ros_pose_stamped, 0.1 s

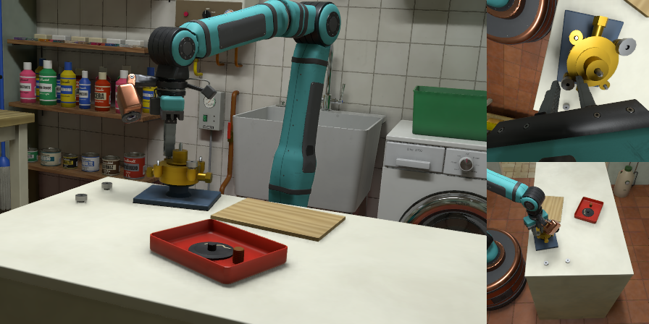R 509 -58 103, 0 -1 -100, 70 71 -1, 30. Camera 1495 763 351, -83 -52 -21, -54 84 6
pose: {position: {x: 0.5085, y: -0.0579, z: 0.1034}, orientation: {x: 0.380, y: 0.925, z: -0.004, w: 0.001}}
gripper: {position: 0.0303}

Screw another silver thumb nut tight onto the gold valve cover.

pose: {position: {x: 0.5087, y: -0.0588, z: 0.1033}, orientation: {x: 0.098, y: 0.995, z: 0.001, w: 0.003}}
